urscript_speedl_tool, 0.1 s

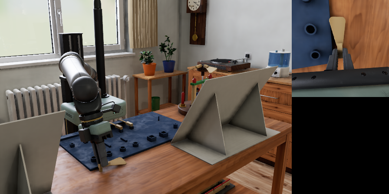R -135 403 739, 20 97 -15, 66 -25 -71, 11. Base. Camera 431, 0 26 96, 100 1 0

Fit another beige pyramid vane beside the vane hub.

speedl(in_tool([0.002, 0.016, -0.059, 0.00, 0.00, 0.00]), a=5)
rq_move(255)
set_base([0.000, 0.000, 0.00])
